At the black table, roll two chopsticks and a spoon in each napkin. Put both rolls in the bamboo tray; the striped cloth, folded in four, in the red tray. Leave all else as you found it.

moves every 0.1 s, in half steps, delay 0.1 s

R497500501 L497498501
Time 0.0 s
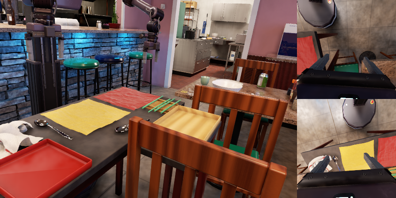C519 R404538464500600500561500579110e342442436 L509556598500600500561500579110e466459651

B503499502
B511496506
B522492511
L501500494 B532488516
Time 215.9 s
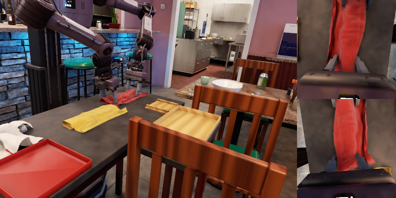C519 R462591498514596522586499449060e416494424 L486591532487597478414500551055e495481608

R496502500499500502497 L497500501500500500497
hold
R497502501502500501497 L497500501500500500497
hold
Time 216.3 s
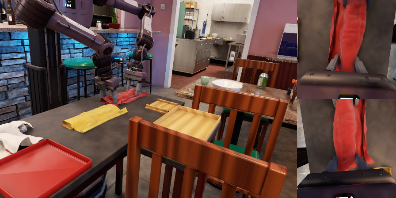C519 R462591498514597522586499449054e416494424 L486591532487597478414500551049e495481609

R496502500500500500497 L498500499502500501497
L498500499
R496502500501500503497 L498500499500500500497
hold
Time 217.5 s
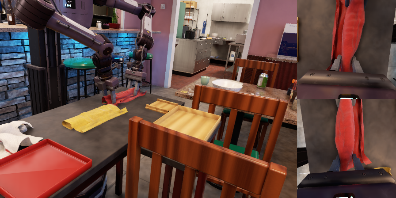C519 R462591498514596522586499449037e416494424 L486591532487597478414500551033e495481609

R497502501502500501497
hold
R496502500500500500497
hold
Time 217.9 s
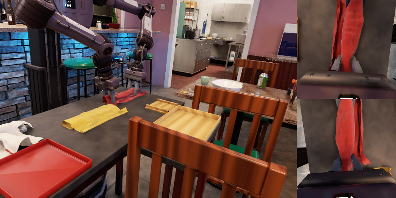C519 R462591498514596522586499449031e416494424 L485591532487597478414500551031e495481609

R496502500502500501497
hold
hold
R496502500499500502500
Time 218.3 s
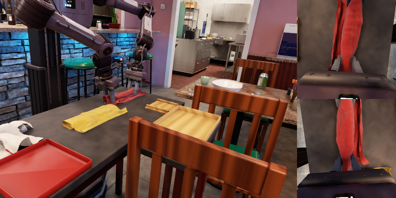C519 R462591498514596523586499449026e415494424 L485591532487597478414500551032e495481609

hold
hold
hold
hold
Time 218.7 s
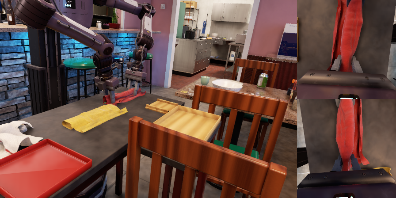C519 R462591498514597522586499449026e416494424 L485591532487597478414500551032e495481609

hold
hold
hold
L498500499500498500504
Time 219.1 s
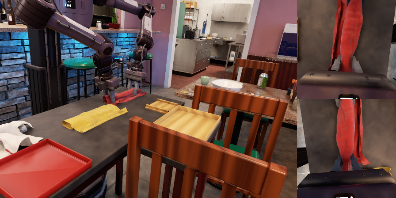C519 R462591498514597522586499449026e416494424 L485591532487597478414500551032e495481609

hold
hold
hold
R496498500 L498498499
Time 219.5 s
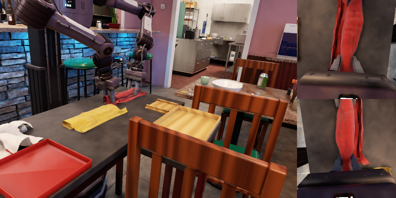C519 R462591498514597522586500449026e416494424 L485591532487597478414500551035e495481609

R496494500 L498494499
R497490501 L498490499
R497488501 L496488498
R497490501 L496488498
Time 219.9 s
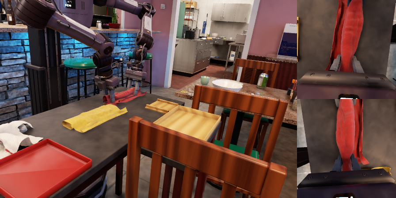C519 R462590498513597522586500449026e416493424 L485590532487597478414500550036e495480609

R498494499
R498496499 L498496499499500502500
hold
hold
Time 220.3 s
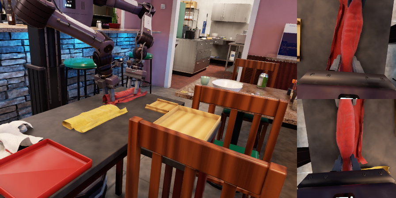C519 R462588498513597522586500449026e416493424 L485588532487597478414500550036e495480610

L498498499
hold
R498498499500500500494 L498498499501500498494
hold
hold
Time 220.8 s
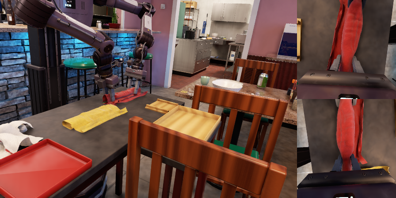C519 R462588498513597522586500449026e416493424 L485588531487597478414500550036e495480610

hold
R497500501500500500494 L496500498500500500494
hold
R498500499500500500495 L497498501500500500494
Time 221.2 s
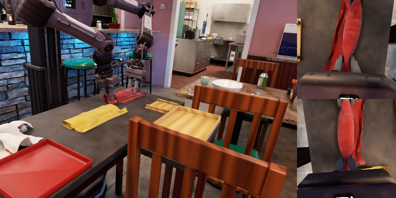C519 R462588498513597522586500449014e416493424 L485588531487597478414500550024e495480609

hold
R498498499500500500497 L498498499500500500494
hold
R496498498500500500497 L498500499500500500496
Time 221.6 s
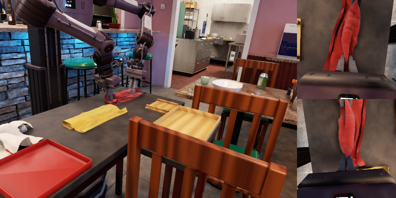C519 R462588498513597522586500449002e416493424 L485588531487597478414500550012e495480610

hold
L497498501500500500497
R497500501501500498504
hold
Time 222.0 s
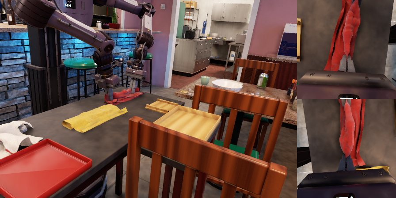C519 R462588498513597522586500449002e416493424 L485588531486597478414499550002e495480610

hold
R498498499
L498500499500500500504
hold
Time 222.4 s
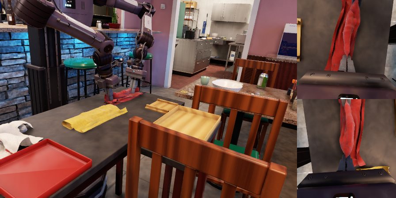C519 R462588498513597523586500449002e416493424 L485588531486597478414499550002e495480610

hold
hold
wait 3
L498496499
R498496499 L498494499
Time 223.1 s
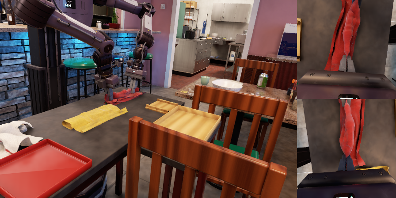C519 R462588498513596523586500449002e416493424 L485588531486596478414499550002e495480610

R498492499 L497492501
R498490499 L497492501501500498500
R498490499 L498490499
R496492498 L498490499
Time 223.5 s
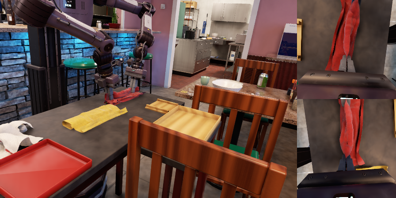C519 R462587498513596523586500449002e416492423 L485587532487597478414500550002e495479610

R496492498 L498490499
R498490499 L498490499
R498490499499498502500 L497490501
R497490501 L497490501
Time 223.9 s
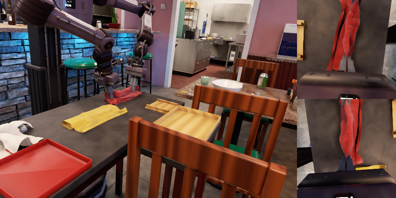C519 R462585498513596523586500449002e416491423 L486585531487597478414500550002e495479610

R497490501 L498490499
R498490499 L496490498
R499490497 L496490500
R498492499 L497492501
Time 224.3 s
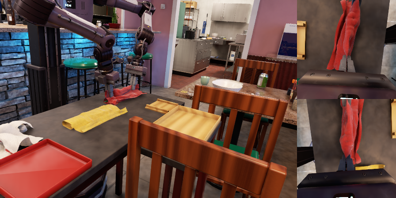C519 R462583498512597522586501450002e417490423 L485583531487597478414500550002e495478611

R497492501 L498492499
L498494499
hold
hold
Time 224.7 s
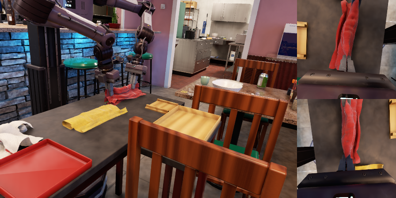C519 R462582498512597522586501450002e417490423 L485582532487597478414500550002e494477612

R496498498
hold
L497496501
R498498499
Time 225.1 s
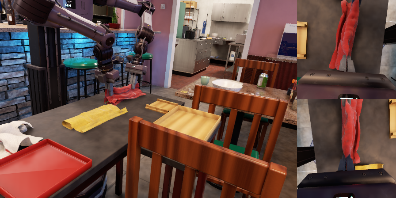C519 R462582498512597522586501450002e416490423 L486582532487597478414500550002e494477612

R498496499 L498494499498500499500
R498492499 L498492499
R498490499499500497500 L498492499
R496490498 L498492499
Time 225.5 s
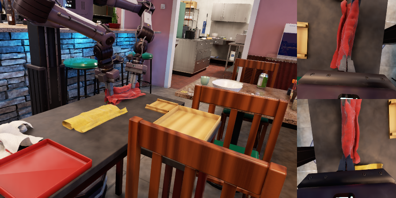C519 R462581498512597522586501450002e417489423 L486581532487597477414500550002e494477612

R496492498 L498490499
R496492498 L496490498
R498492499500502500500 L496492498
R498494499 L497492501500502500500
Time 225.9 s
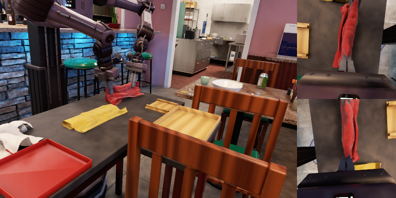C519 R462579498513597522586500450002e416489422 L486579532487597477414500550002e494476613

R497496501
hold
R498498499
hold
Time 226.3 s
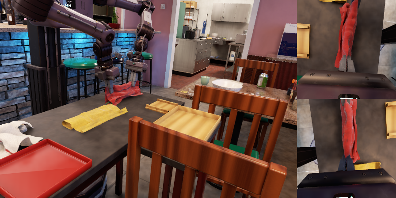C519 R462579498513597522586500449002e416488422 L486579532487596477414500551002e494476613

hold
hold
L498496499
R497496501
R497492501 L498494499
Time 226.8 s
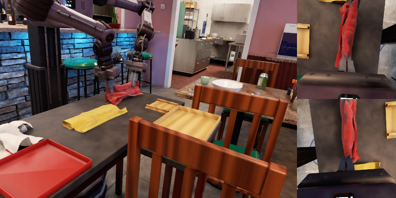C519 R462578498513597522586500449002e416488422 L486578532487597477414500551002e494476613

R498490499 L496492498
R496490498 L496490498
R496492498 L498490499
R497492501 L498492499
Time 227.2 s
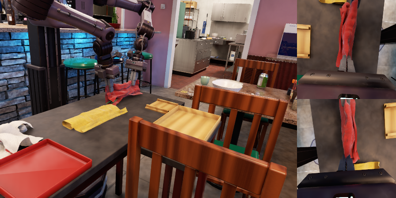C519 R462577498513597522586500449002e416487422 L485577531487597477414500551002e494476613

R497492501503498499500 L498492499501498498500
R497492501
R498494499500500500500 L497496501500500500500
L497496501
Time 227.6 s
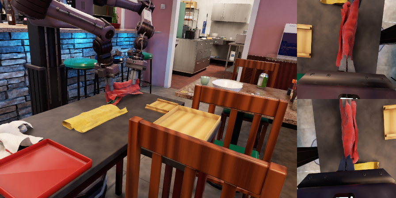C519 R462575498514596523586500450002e416487421 L486576531488597478414501550002e494475614

hold
hold
L496498498
hold
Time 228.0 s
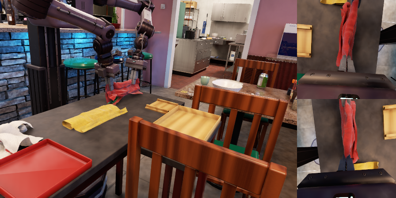C519 R462575498513597522586500450002e416487421 L486576532487597477414500550002e494475614

hold
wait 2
R496502500 L497502501
R496506500 L497504501
R496508500 L498508499
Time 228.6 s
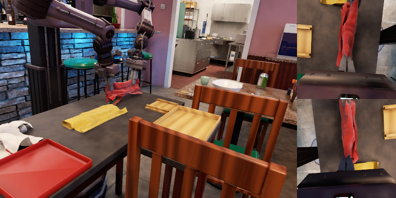C519 R462576498513597523586500450002e416487421 L486576532487597477414500550002e494475614

R497510501 L498510499
R497512501 L496512500
R496512500 L496512500e506500487
R496512500 L497512501
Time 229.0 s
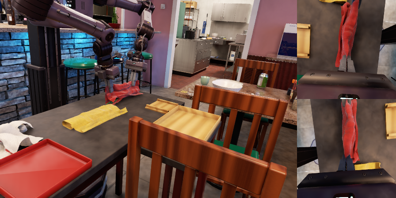C519 R462578498513597523586500450002e416488422 L485578532487597477414500551002e494476613

R496512500 L498512499
R493512501 L496512500
R492512503 L495512502
R491512505 L492512503
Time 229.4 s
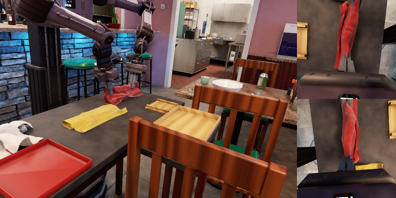C519 R461581498513597522586500450002e416490422 L485581532487597477414500551002e494476612

R491510505 L492512503
R492510503 L495510502
R492510503 L495510502
R492508503 L493508501
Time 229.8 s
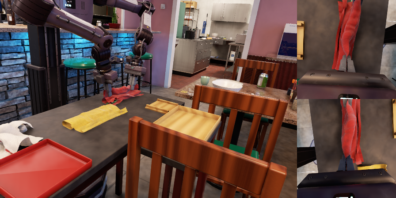C519 R460584499513597523586500450002e416491423 L484584532487597477414500551002e494478612

R493506501 L495506502
hold
hold
hold
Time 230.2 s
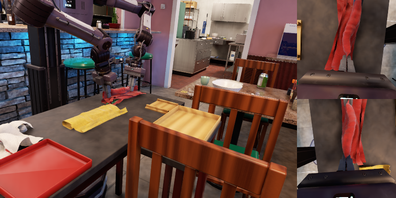C519 R459585500513597523586500450002e415492423 L484586533487597477414500551002e494478611

hold
R498500499500502500518 L498498499500500500518
hold
R497498501500500500500
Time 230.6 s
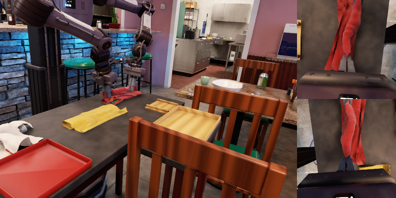C519 R459586500513597522586500449002e415492423 L484586533487597477414500550002e494478611

hold
hold
hold
hold
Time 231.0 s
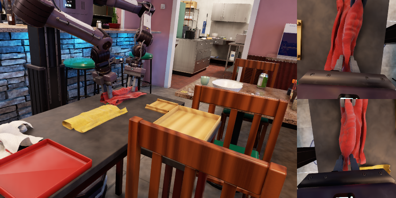C519 R459585500513597522586500449020e415492423 L484586533487597477414500551020e494478611

hold
R498498499 L496496498
R498494499 L497492501
R496486498503500499500 L497484501499500502500
R497478496504500497500 L500476500496500503500
R497472496504500496500 L500470500494502504500
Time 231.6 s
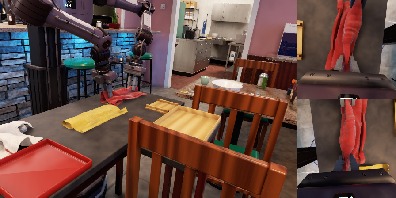C519 R459583500514596524586500449020e415492422 L484584533486596477414500550020e494478612

R500470496506500496500 L504470502496502504500
R505472494510500498500 L511474501494500508500
R511476492513500500500 L517478497492500512500
R516480490515500501500 L523482498494500513500
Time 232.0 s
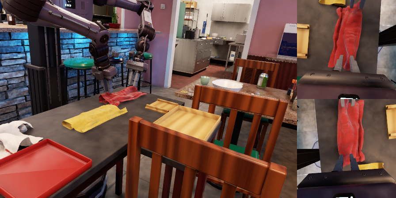C519 R460577499516594529586501449020e412489419 L486578533481594472414498551020e492475616

R520484487516500499500 L525484499494498513500
R521488486516500499500 L526488497494498513500
R520494487515500501500 L524494496494500513500
R521502488515500501500 L524502496495500511500
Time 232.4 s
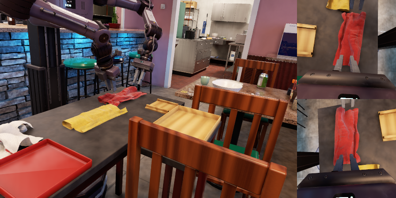C519 R465574496516590540586508450020e407488416 L492575532472590468414492551020e492474617

R520510487513502502500 L524508496495498511500
R519512489509502500500 L521510495496498509500
R515510492506500501500 L518510495496500507500
R507506495504500500500 L511506496
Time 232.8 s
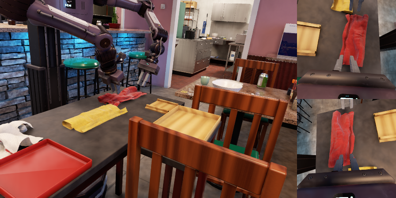C519 R470577494515587548586513450020e406489415 L497577532465587464415487550020e493475614

R502502496 L504504497499500502500
R498500499502500501500
hold
hold
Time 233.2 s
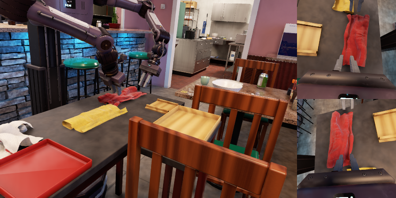C519 R471577493514586549586514450020e406490416 L499578531464586463415486551020e494476612

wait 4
R496498500
hold
hold
hold
R498500499 L498500499500500500503
R498502499499500497500 L498502499499500497500
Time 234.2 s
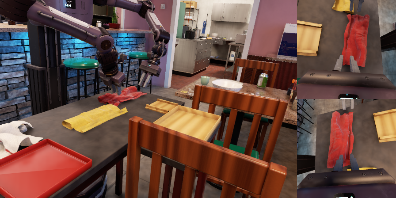C519 R471577493514586549586514450020e406490416 L499578531464586463415486551020e494476612

R500506500498500495500 L497506501497500496500
R500510500496500494500 L497510501496500496500
R500514500496502494500 L498514499494498495500
R502516501495502493500 L498516499493498492500
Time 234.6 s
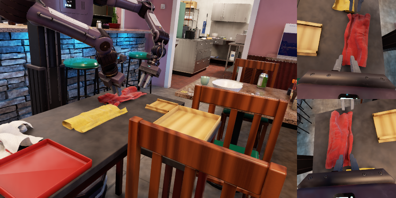C519 R471579493517586548586511450020e406490416 L499580531466586462415489551023e494477613

R500518500495500491500 L496518500493500492500
R502518501497500492500 L496518498492500494500
R501518498496500494500 L496518498494500495500
R500518500496500494500 L498518499
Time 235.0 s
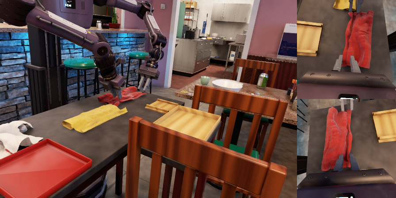C519 R472583493522586545586505449020e405492416 L499584531470585457414496551023e492478615

R497518501 L498518499496500498500
R498516499499500497500 L496518500496500498500
R498514499499500497500 L496516500
R497512501499500497500 L497512501498500499500
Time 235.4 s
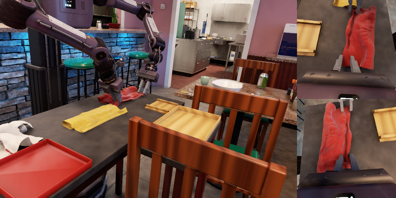C519 R472587493525587544586501449020e405494417 L499588531472584454414499551023e492480615

R496508500 L498506499
R496504498 L498502499499500497500
hold
hold
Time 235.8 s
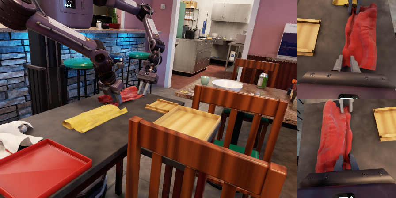C519 R472588494526586543586500449020e405495418 L499590531472584453414500551023e492481614

hold
R496504500498500499494 L498500499500500500494
hold
hold
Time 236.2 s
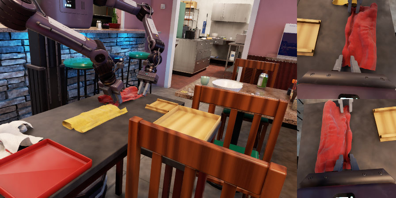C519 R472588494526586543586500449020e405495418 L499590531473584453414500551023e492481614

hold
R496502498500500500495 L497500501500500500494
hold
R498498499500500500497 L497500501500498500497
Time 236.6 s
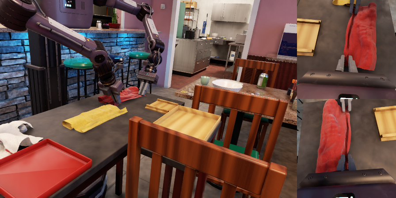C519 R472589493526586543586500449008e404495418 L499590531472584453414500551012e492481614

hold
R497498501500500500497 L498500499500500500497
hold
L498500499501500498497
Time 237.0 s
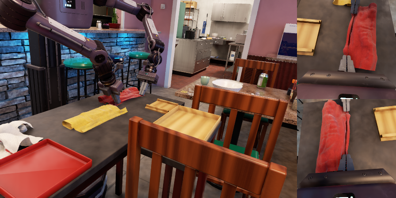C519 R472589493526586543586500449002e405495418 L499590531472584453414500550002e492481615

R498500499500500500504
hold
L498500499500500500504
hold
hold
